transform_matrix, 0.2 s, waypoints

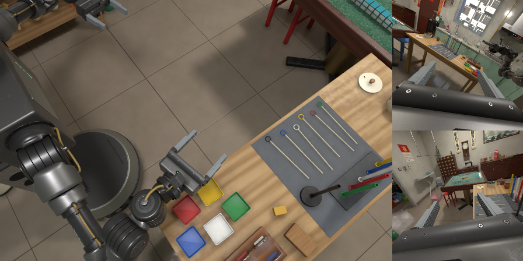R 441 -506 371, 97 22 -9, 22 -97 1, 90. L 477 79 297, 33 -94 -9, -91 -34 22, 100. Camera 291 -668 1045, 21 30 -93, 81 -59 -1
right matrix: 0.086 0.223 0.971 0.441 0.029 -0.975 0.221 -0.506 0.996 0.009 -0.090 0.371; gripper: 0.090
left matrix: 0.239 -0.914 0.327 0.477 -0.010 -0.339 -0.941 0.079 0.971 0.222 -0.090 0.297; gripper: 0.100

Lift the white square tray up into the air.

right matrix: 0.215 0.198 0.957 0.426 0.038 -0.980 0.194 -0.532 0.976 -0.005 -0.218 0.329
left matrix: 0.226 -0.936 0.271 0.478 -0.122 -0.303 -0.945 0.035 0.966 0.181 -0.183 0.281
